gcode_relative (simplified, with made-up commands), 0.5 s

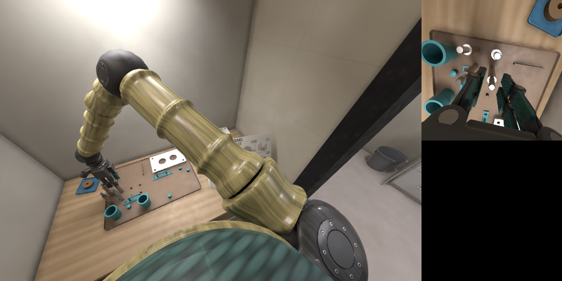R 773 152 129, 0 0 -100, 96 -30 0, 33. Base. Head -36 43. Camera 118 -48 829, 59 -42 -68, -58 -81 0

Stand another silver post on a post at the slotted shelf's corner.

G91 G1 X1.0 Y-0.2 Z-43.2
